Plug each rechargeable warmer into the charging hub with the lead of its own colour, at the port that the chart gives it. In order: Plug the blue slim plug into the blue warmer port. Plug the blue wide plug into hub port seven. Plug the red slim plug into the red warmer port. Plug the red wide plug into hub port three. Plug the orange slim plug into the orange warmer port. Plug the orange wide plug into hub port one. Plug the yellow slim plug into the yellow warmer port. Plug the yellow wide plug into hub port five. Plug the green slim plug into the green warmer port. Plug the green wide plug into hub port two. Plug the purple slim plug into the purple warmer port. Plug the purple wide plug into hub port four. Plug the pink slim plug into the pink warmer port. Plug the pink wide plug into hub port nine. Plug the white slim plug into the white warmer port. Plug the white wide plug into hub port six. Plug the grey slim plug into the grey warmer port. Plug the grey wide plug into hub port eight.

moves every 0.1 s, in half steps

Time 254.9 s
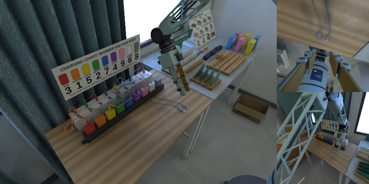C541 R563651427543579458564506577046e590503404

R514544499500512482500
R510530498501508487500
R506512499501504494500
hold
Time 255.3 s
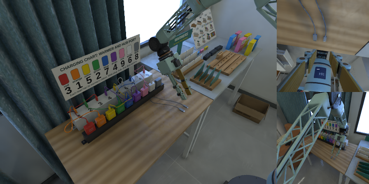C541 R566658427548575454569500572046e586511409

R500500500
hold
R500502500500500500478
R500514500
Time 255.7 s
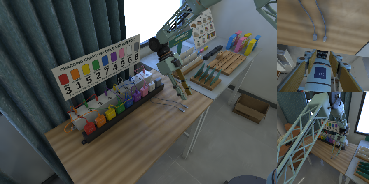C541 R566658427548575454569500572046e586511409

R500530500
R500556500
R500572502500502500500
R500572502
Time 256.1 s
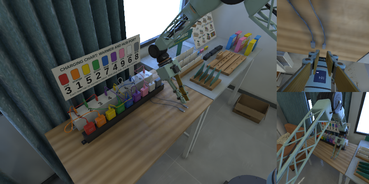C541 R566670427548574453570500572024e583518412

R500556502
R500532500
R500518500
hold
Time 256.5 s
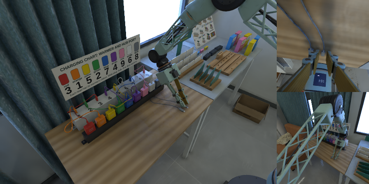C541 R566676427548574453570500571024e581524414

hold
hold
hold
R500502500500500500490
R500502500500500500490
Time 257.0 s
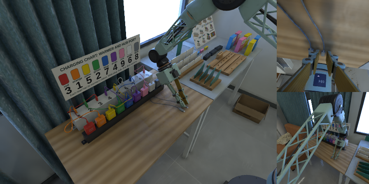C541 R566676427548574453570500571024e582523414

R500502500500500502490
R500502500500500502490
R500502500500500500493
R500502500500500500494
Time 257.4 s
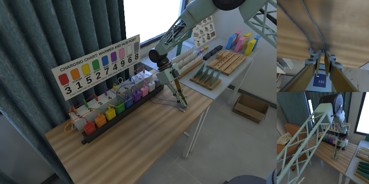C541 R566676427548574453570500571012e582523414

R500502500500500500494
R500502500500500500494
hold
hold
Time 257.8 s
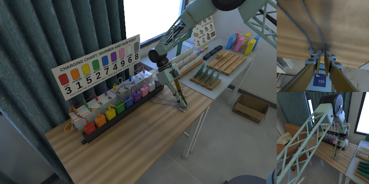C541 R566676427548574453570500571012e581524414

R500494500501500504500
R500482500501498506500
R499464502501492512500
R496452507500488516500
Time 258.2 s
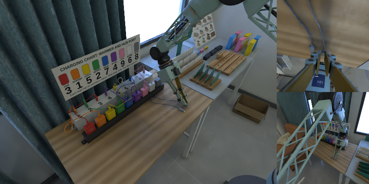C541 R565671427545577455567504574012e584519412

R491442514499484523500
R486440520500482527500
R482440527501480531500
R478442530500478533500
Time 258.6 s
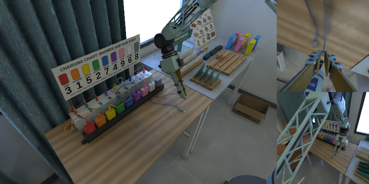C541 R562659432535585461555516582012e591505408

R479444532500478533500
R479444532500478533500
R479444534500478533500
R481444533500478533500
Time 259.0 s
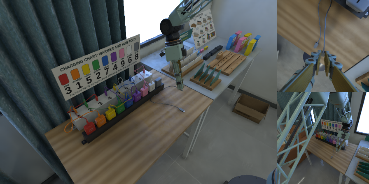C541 R558648438521591465535526590012e601493404

R481444531500480533500
R481446531502480533500
R481446533500478533500
R479448534500478533500
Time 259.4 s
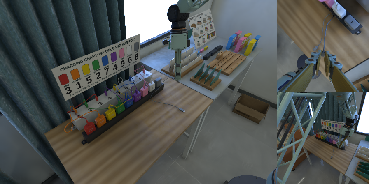C541 R554637445505594467514532594012e610485403

R479454532500478535500
R480464527500478535500
R479476524500478535500
R477484524500480535500
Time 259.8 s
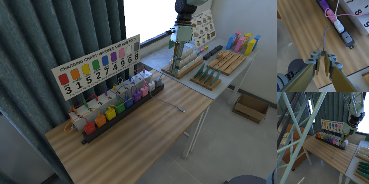C541 R550630450488594467490532594012e617481403

R477490522500480533500
R478492520500480533500
R478496520498478535500
R478496520498478535500
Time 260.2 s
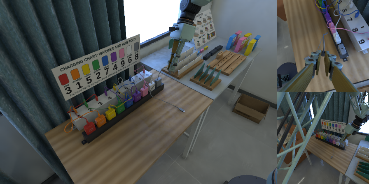C541 R545628455473589463468528591012e621482407

R478498522498478535500
R478502518498480535500
R480512519500480535500
R482524519500480535500
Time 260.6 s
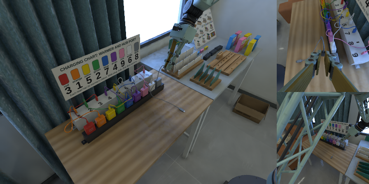C541 R540629459460581458449518584012e624486415

R487538515498478535500
R491546514498478535500
R488550517500482533500
R484548520498486527500
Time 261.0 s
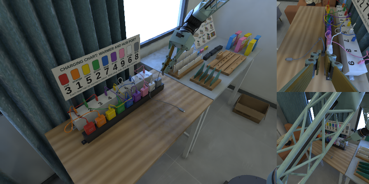C541 R538638462449571450434505575012e624498426

R479544526498490519500
R476540526499494513500
R477532524
R482524519
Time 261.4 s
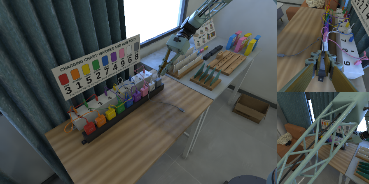C541 R533645467447566447430502571012e621510435

R490514511502502501500
R495508505
hold
hold
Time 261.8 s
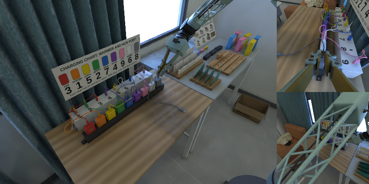C541 R532647468446566448431500572012e620512436

hold
R500504500
R502508500
R502512500
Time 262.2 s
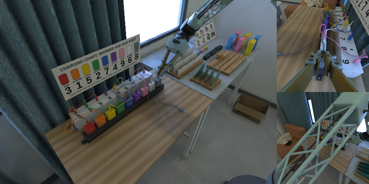C541 R532648468446566448430500572012e620512436

R502514500
R500514500
R500514500
R500514500
